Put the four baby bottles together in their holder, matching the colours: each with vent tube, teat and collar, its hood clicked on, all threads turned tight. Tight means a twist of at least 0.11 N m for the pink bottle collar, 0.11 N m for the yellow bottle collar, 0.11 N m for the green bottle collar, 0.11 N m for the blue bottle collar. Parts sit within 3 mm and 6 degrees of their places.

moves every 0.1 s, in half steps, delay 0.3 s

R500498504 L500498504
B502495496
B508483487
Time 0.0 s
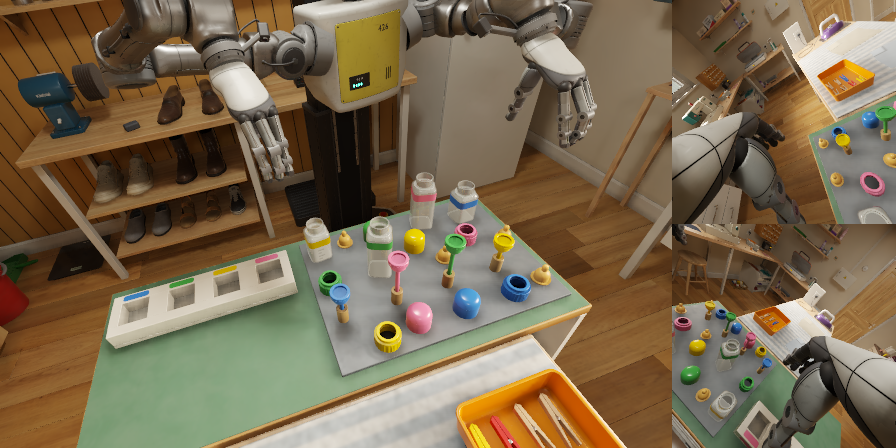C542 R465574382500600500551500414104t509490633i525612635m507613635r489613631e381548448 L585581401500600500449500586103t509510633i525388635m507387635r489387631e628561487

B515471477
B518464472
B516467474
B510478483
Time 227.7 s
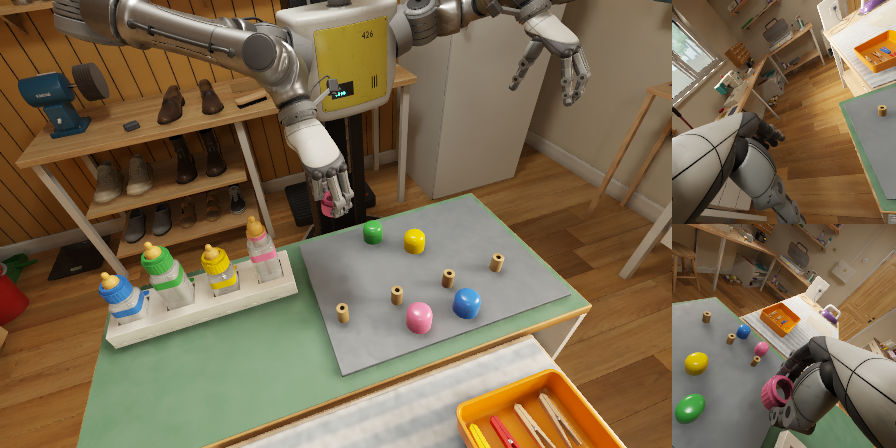C542 R487597377500600500544499410039t514522634i526578636m507578635r489546560e397519418 L603581439500600500433500574103t509510633i525388635m507387635r489387631e647544523

R405468480500508502500t500514497
R413480483500506502500t500514497
R428494487500504500500t500513497
R455510494t500513497
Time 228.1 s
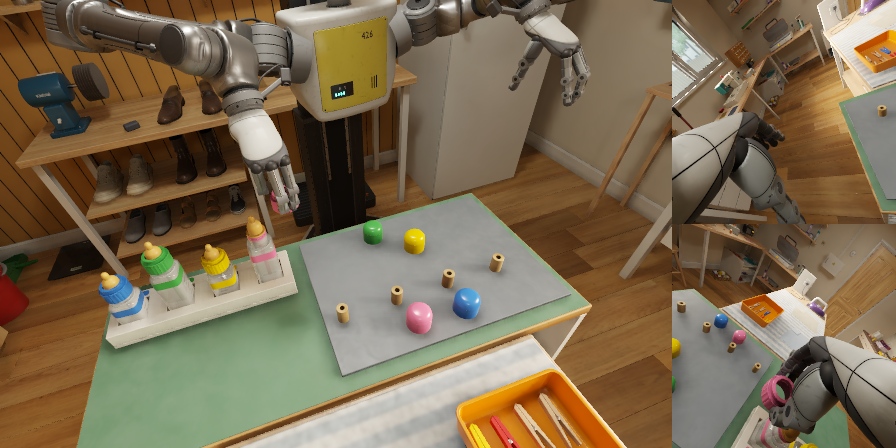C542 R466589372500600500539499408039t514523634i526579636m507578635r489546560e379525431 L603581439500600500433500574103t509510633i525388635m507387635r489387631e647544523

R482518498500502502500t500513497
R496514501t500514497
Rt500514498
Rt500513498
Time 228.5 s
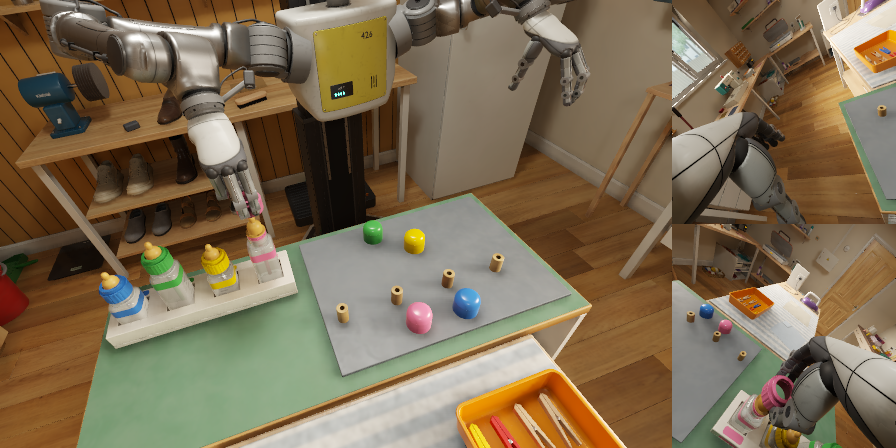C542 R453590370500600500536500407040t514522634i526578636m507578635r489546560e370530440 L603581439500600500432500574103t509510633i525388635m507387635r489387631e647544523

Rt500513498
Rt500514497
Rt500514497
R502498502t500514497
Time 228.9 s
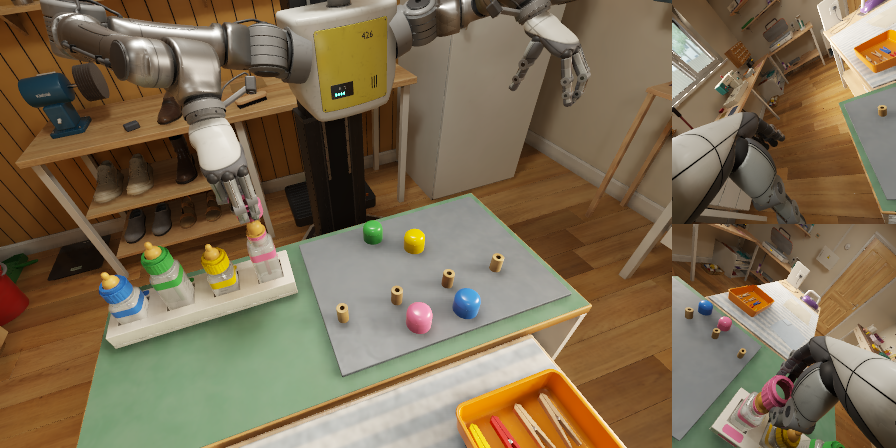C542 R453591370500600500536500407040t514522634i526578636m507578635r489546560e371530440 L603581439500600500433500574103t509510633i525388635m507387635r489387631e647544523

R504498503t500513497
Rt500513497
Rt500513498
Rt500513498
Rt500513498
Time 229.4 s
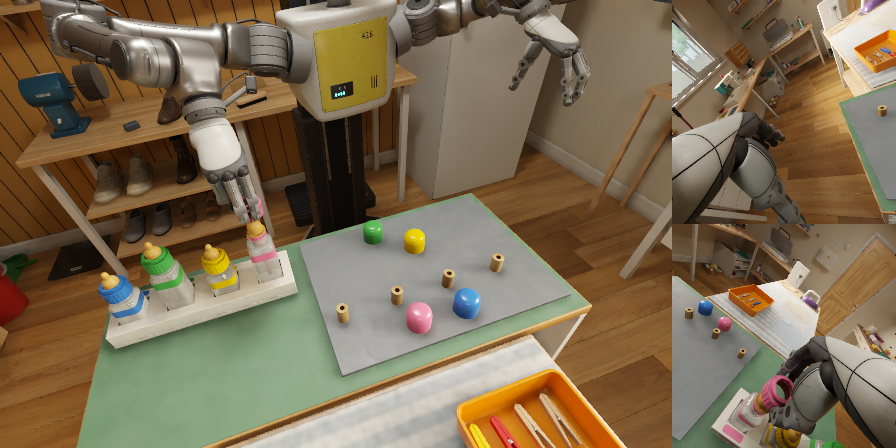C542 R453591370500600500536500407039t514522634i526578636m507578635r489546560e371530440 L603581439500600500432500574103t509510633i525388635m507387635r489387631e647544523

R500506502t500514497i499492498
R498524500500500498500t500514497
R496536501t500514497
R496538501t500513497
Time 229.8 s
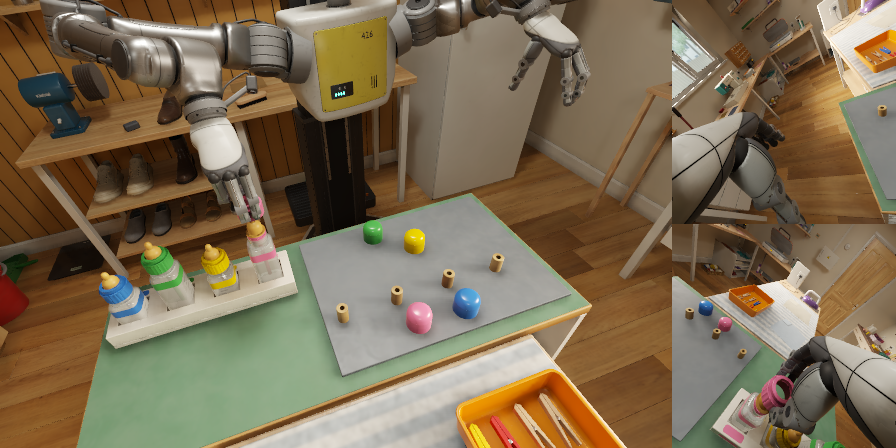C542 R453591370500600500536500407040t514522634i526578636m507578635r489546560e371530440 L603581439500600500433500574103t509510633i525388635m507387635r489387631e647544523

R500536502t500513497
R503528504t500513498
R501522504t500513498
R501518504t500513498
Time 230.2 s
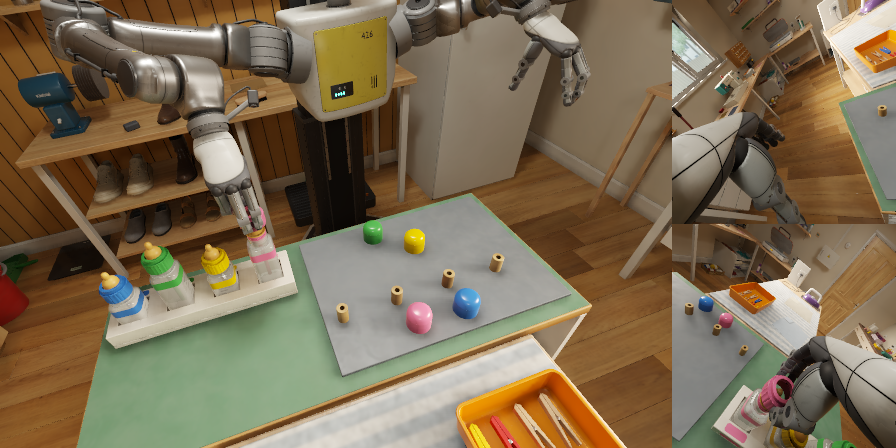C542 R452599369500600500536500407040t514522634i526578636m507578635r489546560e371531439 L603581439500600500432500574103t509510633i525388635m507387635r489387631e647544523

R501514504t500514498
Rt500514497
Rt500514498
Rt500514498
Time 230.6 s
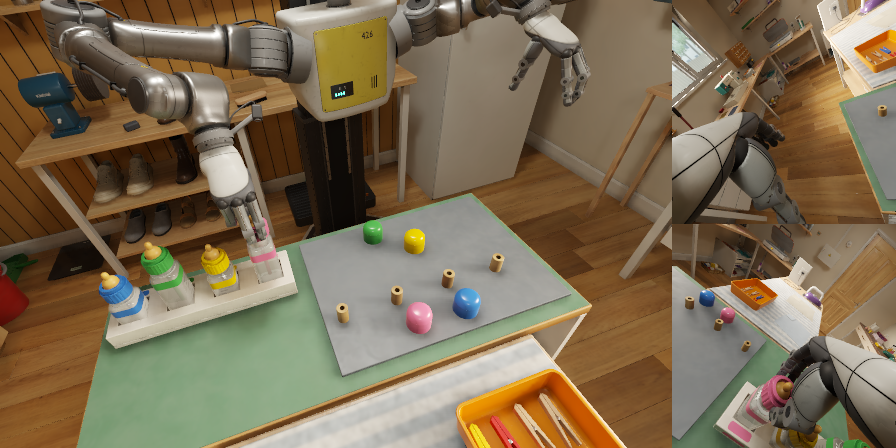C542 R453603369501600500536500407040t514522634i526578635m507578635r489546560e372531438 L603581439500600500432500574103t509510633i525388635m507387635r489387631e647544523

Rt500514498
R498502502502518500500t501520496i499489498m500492497
R498502502502558500500t501523494i498487497m500490496e532476468
R500502502500588502500t501525494i498486497m499489497
R502502500498602502500t501525494
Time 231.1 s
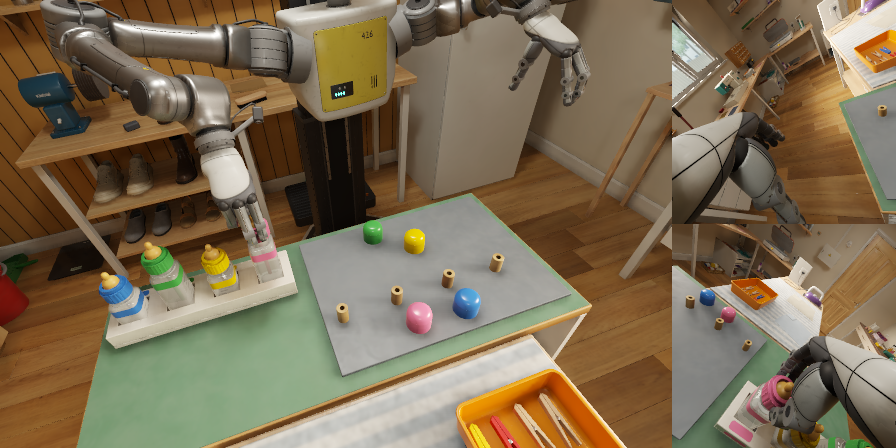C542 R453604369501600500535500406039t514522634i526578635m507577635r489546560e372531437 L603581439500600500432500574103t509510633i525388635m507387635r489387631e647544523

R502502500500606502500t501525494
R500502500500606502500t501525494
R498502502501606504500t501525494e599476426
R498502502501606504500t501525494
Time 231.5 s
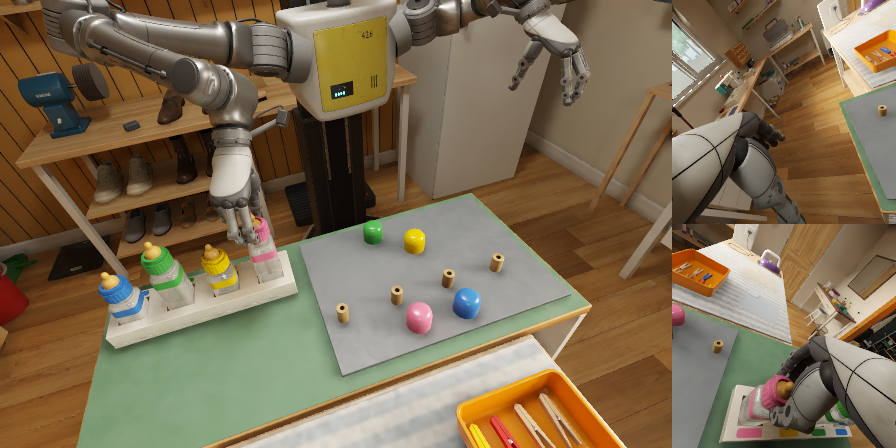C542 R453604369502600500471501404038t514523634i526578635m506577634r489546560e385524425 L603581439500600500432500574103t509510633i525388635m507387635r489387631e647544523

R500502502501606504500t501525494
R498502502502606502500t501525494e574510452
R498502500502606502500t501525493
R498502500502606502500t501525494
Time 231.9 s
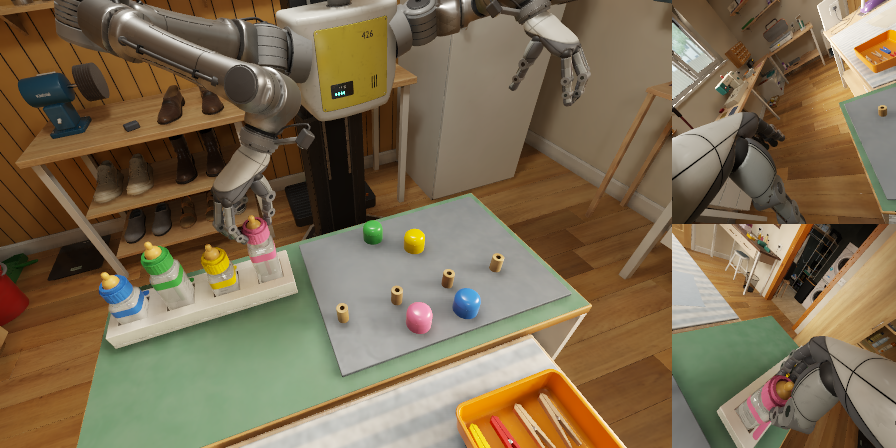C542 R453604369502600500417501444038t514523634i526578635m506577635r489546560e399521415 L603581439500600500433500574103t509510633i525388635m507387635r489387631e647544523

R498502502500604500500t501525493e533524473
R498502502500604500500t501524494
R498502502502606500500t501525493
R498502500502606500500t501525493
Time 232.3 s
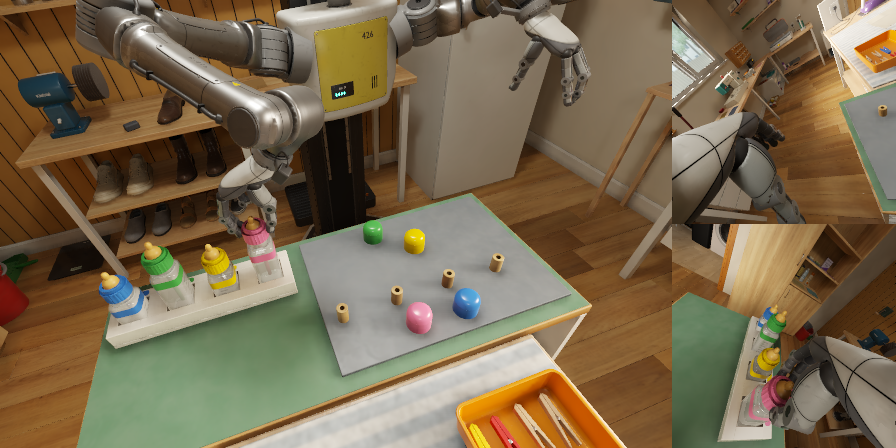C542 R453604369501600500402501519038t514523634i526578635m506577635r489546560e411524407 L603581439500600500432500574103t509510633i525388635m507387635r489387631e647544523

R498502500502606500500t501525493e484526498
R496502503500606500500t500524494
R496502503500606500500t500524494
R496502501500604498500t500524494
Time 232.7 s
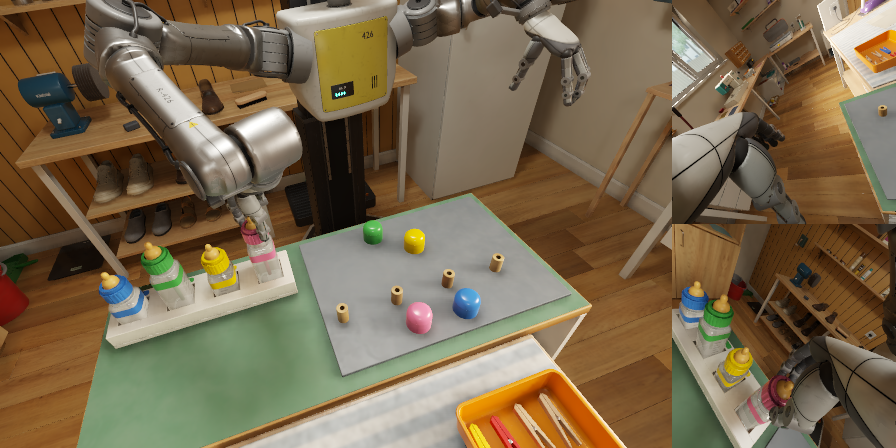C542 R453604369500600500443500582038t514523634i526578635m506577635r489546560e411530404 L603581439500600500432500574103t509510633i525388635m507387635r489387631e647544523

R498502500500604498500t500525494e442508532
R498502502500606498500t500525494
R498502502502590498500t500515497i499492499m500494498
R496502503502550498500t500503500i500499500m500499500
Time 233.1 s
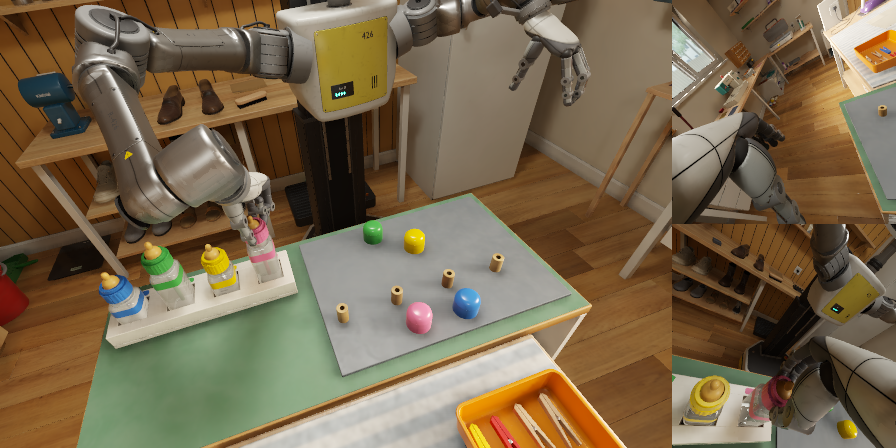C542 R453605369500600500527500596038t514523634i526578635m506577635r489546560e399533409 L603581439500600500432500574103t509510633i525388635m507387635r489387631e647544523

R496502503500516498500t500499500i500501500m500501500
hold
Ri500501500m500501500
Rt500499500i500501500m500501500
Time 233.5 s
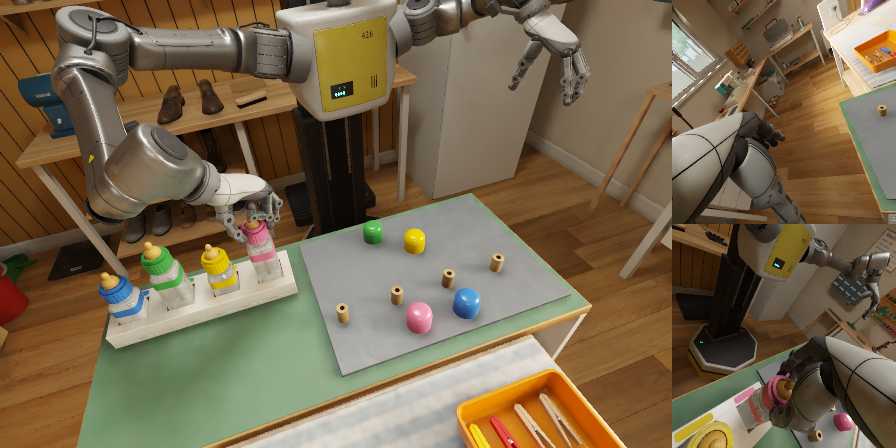C542 R453605369500600501570500571041t514521634i526579636m506577635r489546560e391534415 L603581439500600500432500574103t509510633i525388635m507387635r489387631e647544523

Rt500498500i500503500m500503500
Ri500502500
R502498502500484500500t500498500i500502500m500502500
R502498502500444500500t499496500i500504500m500504500r500498504e546500466
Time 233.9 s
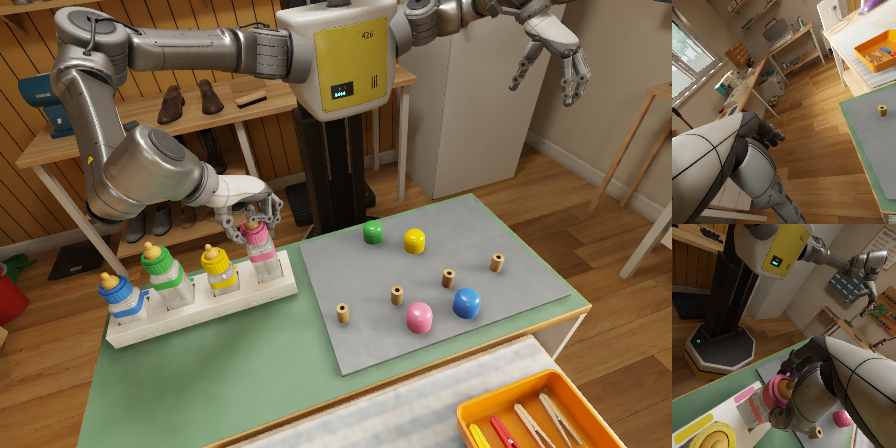C542 R453605369500600500571499571044t514520634i526580636m506579635r489546560e390534416 L603581439500600500433500574103t509510633i525388635m507387635r489387631e647544523

R502498502498412500500m500504500r500497507
R502498502498398500500m501503500r500497507
R502498502500394502500r500499506e571494460
R501496504500394502500
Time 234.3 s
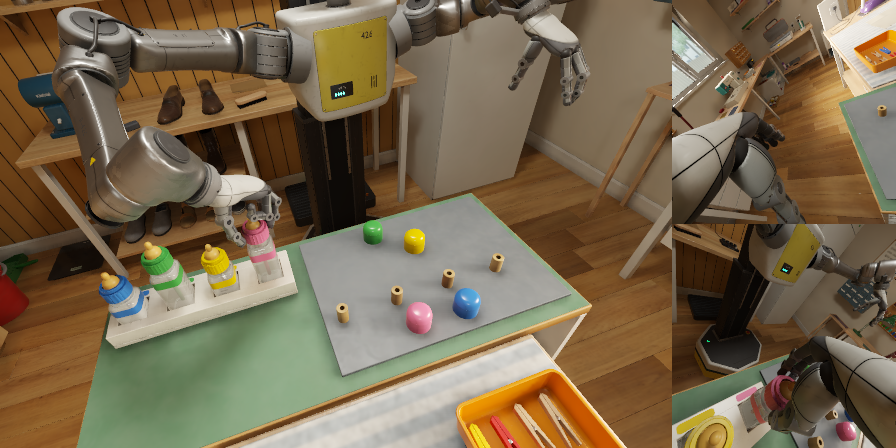C542 R452605369501600500549499587051t513517634i526584636m506584635r489545563e397534410 L603581439500600500432500574103t509510633i525388635m507387635r489387631e647544523

R501496504500396502500r500501503
R501496504498396502500e545478486
R502498502498396502500
R502496502498394502500
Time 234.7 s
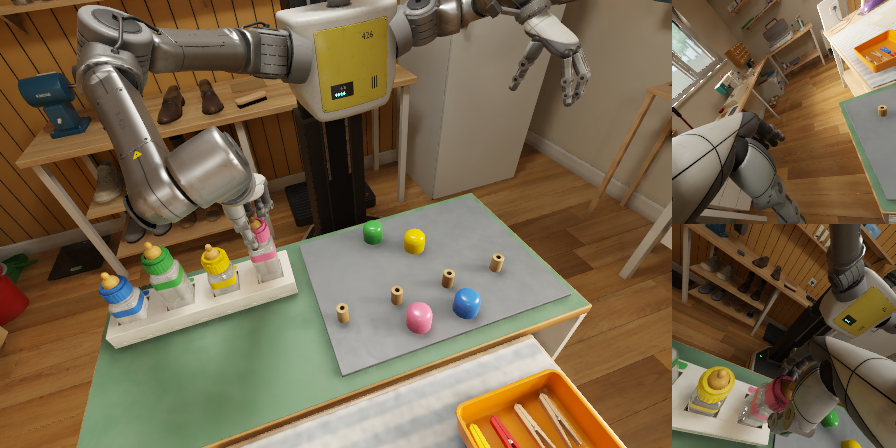C542 R453605369501600500474500596054t513515634i526586636m507585635r489543570e409532404 L603581439500600500433500574103t509510633i525388635m507387635r489387631e647544523

R500496502498394502500e509474507
R498496502498394500500
R498496502500396500500
R500498502500396500500e471480524
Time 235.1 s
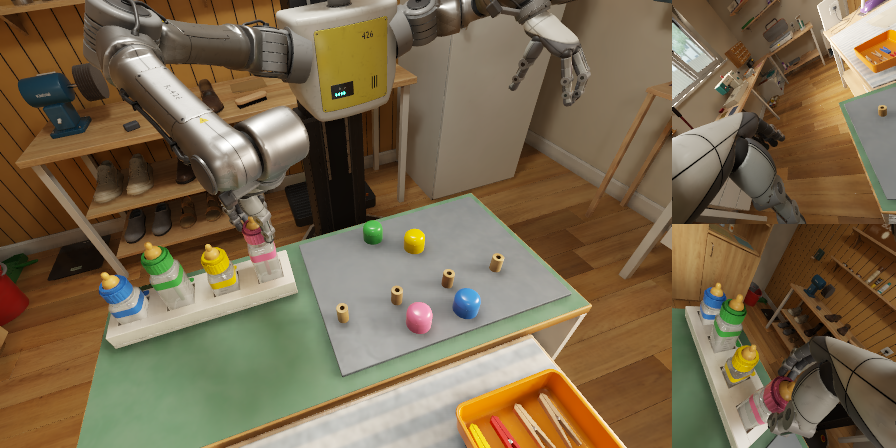C542 R453605369501600500419501558054t513515634i526586636m507585635r489544571e412528404 L603581439500600500432500574103t509510633i525388635m507387635r489387631e647544523

R500498502498396500500
R501498504498396500500
R499498504498396500500
R498498502498396498500e423508557
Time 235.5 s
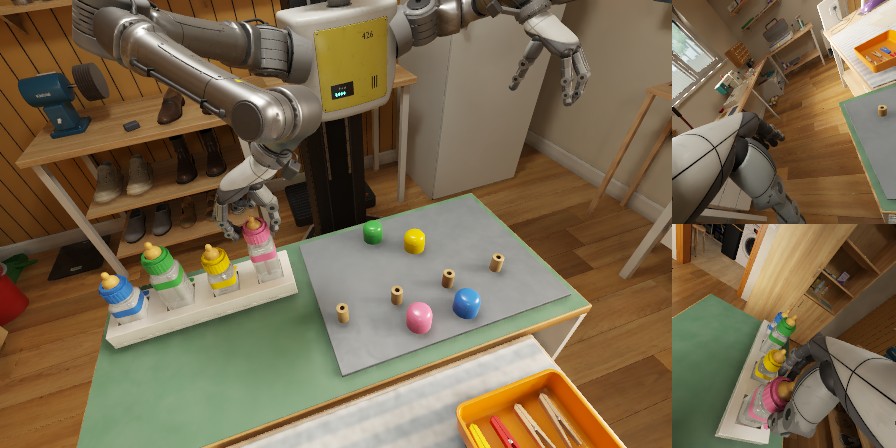C542 R453605369501600501403501474054t513515634i526586636m507585635r489544571e404522411 L603581439500600500432500574103t509510633i525388635m507387635r489387631e647544523

R498496502500398498500
R500498502500398498500
R500498502500396498500t500503500i499498500m500498500
R499498504499398496500t500506500i499497500r500500499
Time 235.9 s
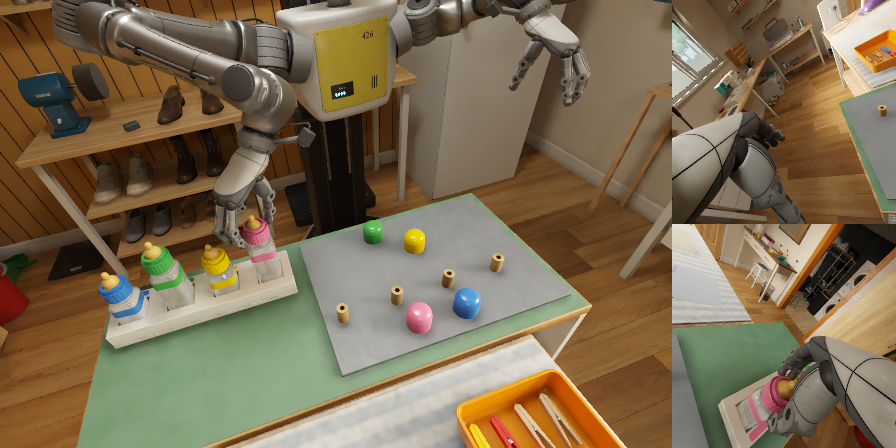C542 R453605369500600501450501413054t513515634i526586636m507585635r489544571e387524423 L603581439500600500433500574103t509510633i525388635m507387635r489387631e647544523

R498498502497414496500t500502500i500498500r500499500
R498496500497452496500
R500496500499484496500t500499500r500500501
R500498500
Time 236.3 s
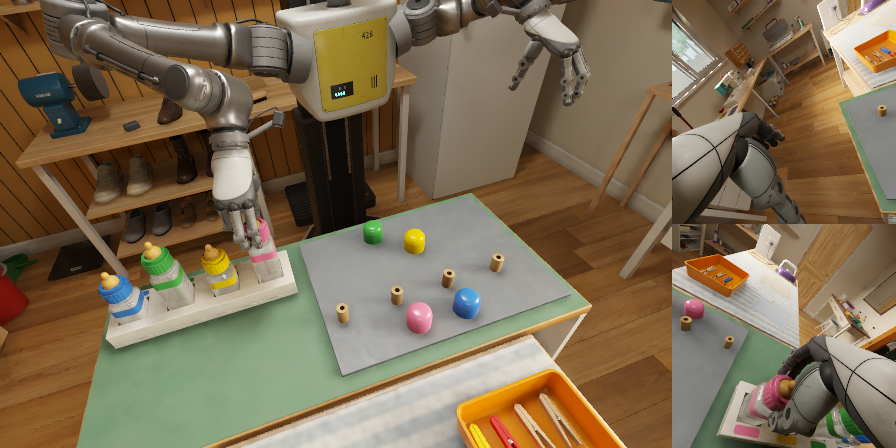C542 R453605370499600501523501403049t513519634i525584636m507584635r489544571e373531436 L603581439500600500432500574103t509510633i525388635m507387635r489387631e647544523

Rt500502500i500497500m500498501
Rt501505500i500495500m500496501
Ri500494500m500495500
Rt501504500i500494500m500494500
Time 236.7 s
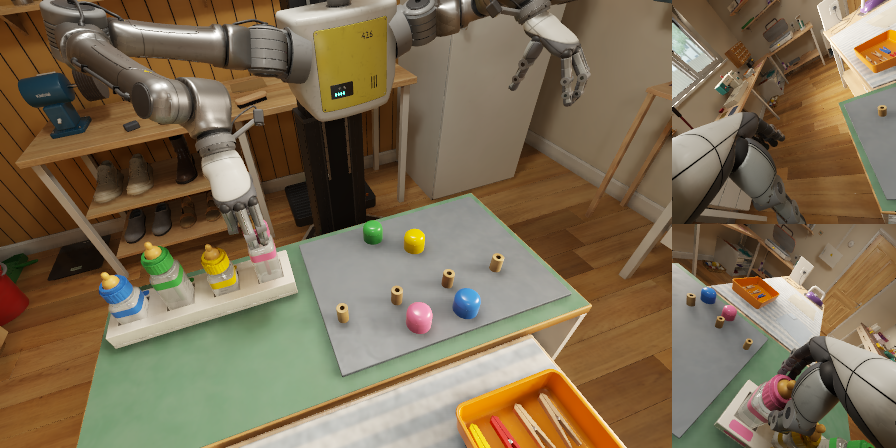C542 R453605369500600500537500407049t513518634i526583636m507583635r489543572e372531438 L603581439500600500432500574103t509510633i525388635m507387635r489387631e647544523

Rt500502500i500498500m500499500
Rt501511498i499495499m500496499r500500498
Rt502521496i498491498m499492497r500500497
Rt502525494i498488497m499490496r500500497
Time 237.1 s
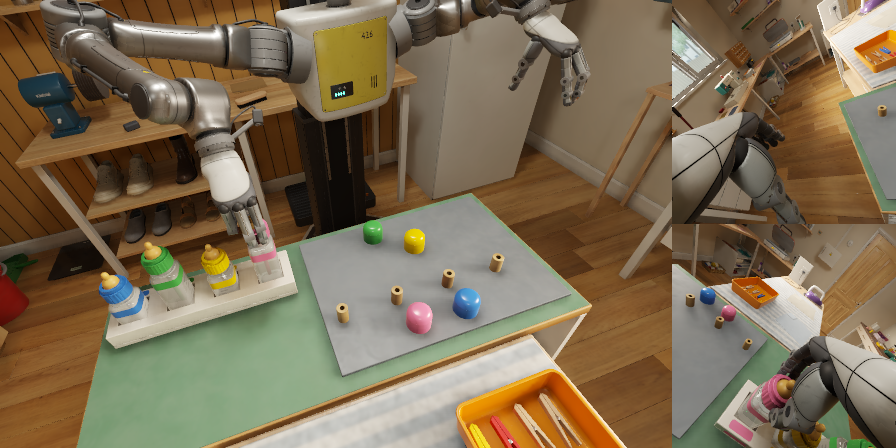C542 R453605369500600500536500407041t514521634i526579636m507578636r489543572e372531438 L603581439500600500433500574103t509510633i525388635m507387635r489387631e647544523

Rt502523494i499487497r500500497
Rt502525494i499485497m500488497r500500497
Rt502524494r500500497
Rt502524494m500489497r500500497
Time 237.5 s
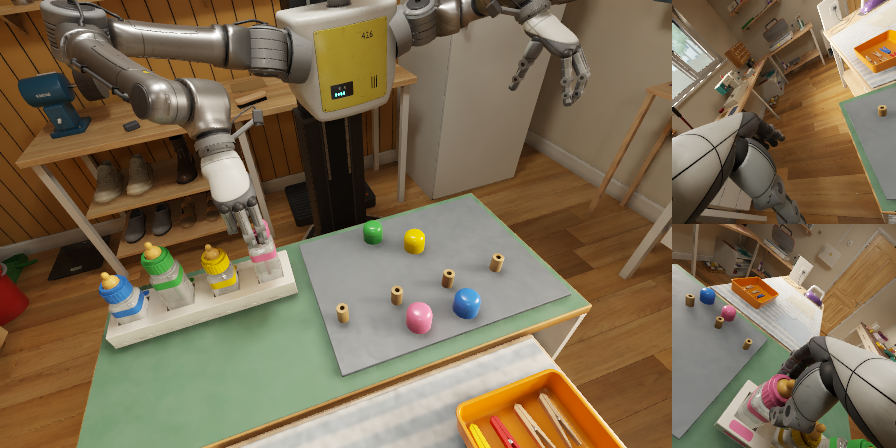C542 R453605369500600500536500407039t514523634i525579636m506577635r489544569e372531438 L603581439500600500432500574103t509510633i525388635m507387635r489387631e647544523

Rt501518496i498489498m500493498r500501497
R501498504500512500500t501518496r500501497
R501498504500550500500t501518496r500501497
R503498504500584502500t501518496e552468447
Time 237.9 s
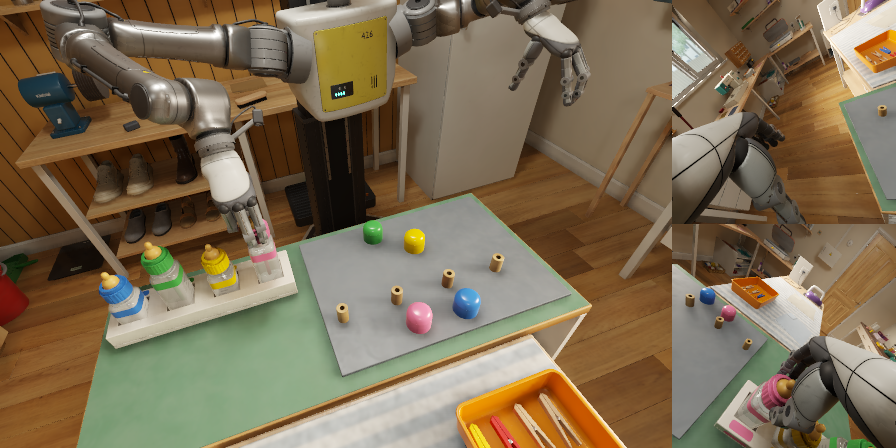C542 R453605369500600500536500407038t514523634i526578636m507577635r489544565e372531438 L603581439500600500432500574103t509510633i525388635m507387635r489387631e647544523

R502498502500600502500t501519496m500492498r500501498
R502498502500604502500t501521495i499487497m500490497
R502498502500606502500t501524494i499486497r500502499e596468421
R500498502500606502500t501525493m500489496
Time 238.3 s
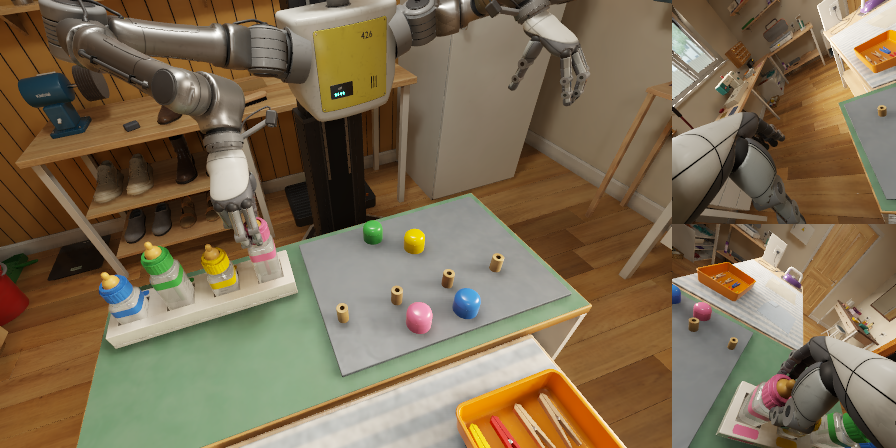C542 R453605369501600501504501400039t514523634i526579636m507577635r489545562e376529433 L603581439500600500432500574103t509510633i525388635m507387635r489387631e647544523

R500498502501604504500t501525493
R501500504503604504500t501525493e587496442
R500500502502604502500t501525494i497486497
R500498502502606502500t501525494
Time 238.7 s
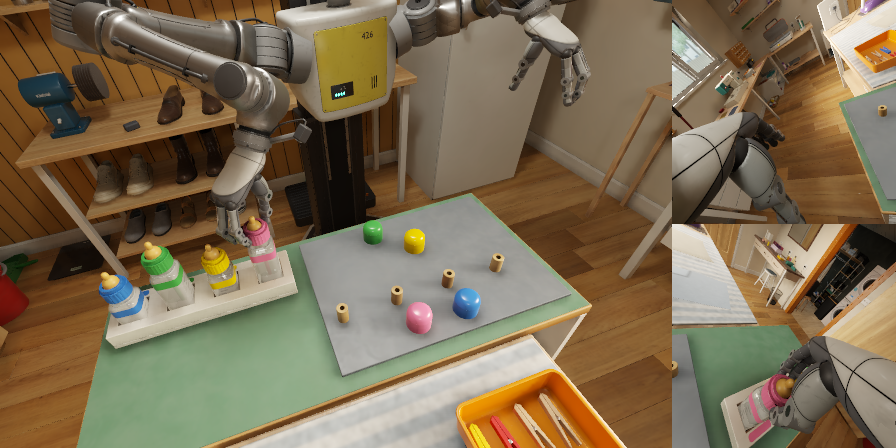C542 R453605369502600500432501427038t514523634i527578636m507577635r489547560e394522418 L603581439500600500433500574103t509510633i525388635m507387635r489387631e647544523

R500500502502606502500t501525494
R500500502500606502500t501525494e537524471
R500500502500604500500t501525494
R498500502502604500500t501525494
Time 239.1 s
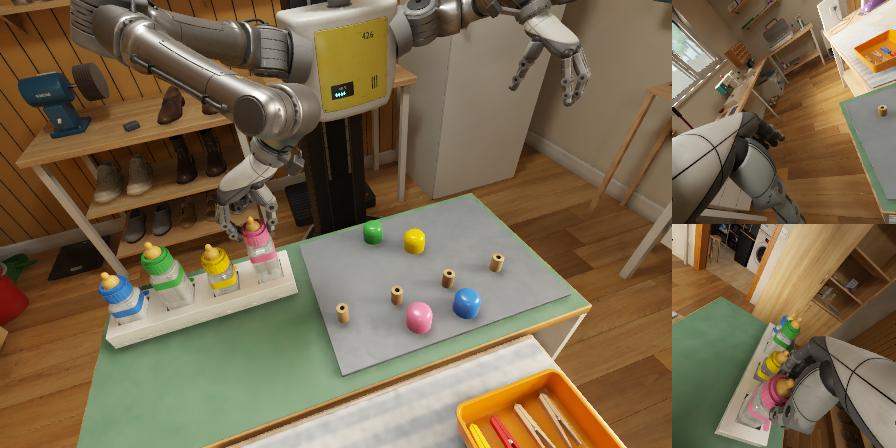C542 R453605369501600500400501495038t514523634i526578636m507577635r489547560e408524408 L603581439500600500432500574103t509510633i525388635m507387635r489387631e647544523

R498500502502606500500t501525494e497526492
R498500502500606500500t501525494
R498500502500604498500t501525494
R498500502500604498500t501525494
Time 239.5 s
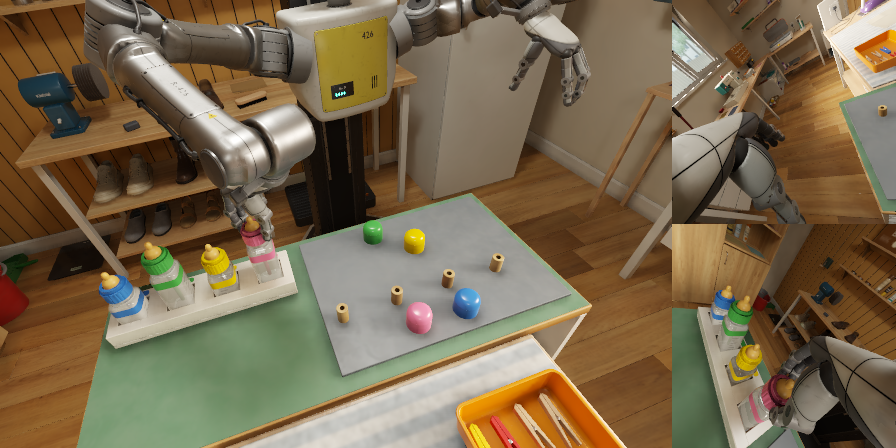C542 R453605369500600500433500574038t514523634i526578636m507576635r489547560e412530404 L603581439500600500432500574103t509510633i525388635m507387635r489387631e647544523

R498498502500606498500t501525494e451512523
R498498502500606498500t501525493m499490497
R498500502500606498500t501525493
R498500502500596498500t501518496i499490498m500493498
